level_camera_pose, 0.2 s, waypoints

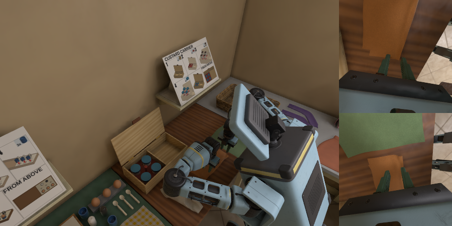R 359 1066 896, 0 100 1, 75 1 -66, 30. L 223 1066 749, 0 100 0, 75 0 -66, 30. Base. Camera 1141, 0 65 76, 100 0 0
R590766474500600501575501434030 L556767437500600500575500434030 B500500500

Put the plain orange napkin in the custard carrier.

L556767438500600500578500437035
